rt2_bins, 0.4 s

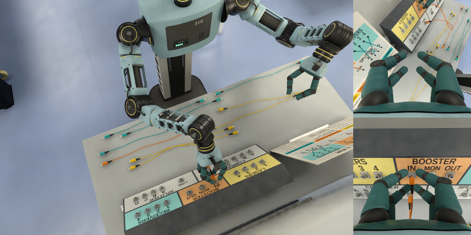R 668 -134 173, 59 1 -80, 1 -100 0, 14, tips 19 -15 131, 19 15 131, -19 9 130, -19 -10 130. L 526 240 298, 36 -61 -71, -86 -50 0, 20, tips 19 18 131, 19 -18 131, -19 -17 131, -19 17 131. Base. Camera 768 -290 1075, -37 12 -92, 37 93 -3

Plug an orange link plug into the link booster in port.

0 131 128 129 125 146 126 225 128 128 128 128 128 128 128 128 128 128 128 128 128 128 128 128 128 128 210 128 128 128 128 128 128 128 128 128 128 128 128 128 128 128
